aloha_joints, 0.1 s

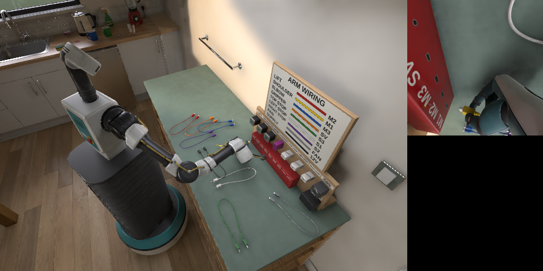R joints 11 53 74 90 -57 133, 527 -507 43, 89 44 -9, -13 6 -99, 2, tips 16 33 124, 16 56 126, 6 45 62, -11 43 56, -22 42 51. Torso joints 350. Base. Camera -275 -898 1039, 51 47 -72, 62 -78 -6
[0.195, 0.925, 1.296, 1.564, -1.001, 2.316, 0.02, 0.016, 0.033, 0.124, 0.016, 0.056, 0.126, 0.006, 0.045, 0.062, -0.011, 0.043, 0.056, -0.022, 0.042, 0.051, 0.350, 0.000, 0.000, 0.000]

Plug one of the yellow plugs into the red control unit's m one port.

[0.280, 0.880, 1.209, 1.513, -1.034, 2.253, 0.00, 0.018, 0.048, 0.119, 0.019, 0.041, 0.120, 0.006, 0.045, 0.063, -0.010, 0.043, 0.056, -0.021, 0.041, 0.051, 0.350, 0.000, 0.000, 0.000]
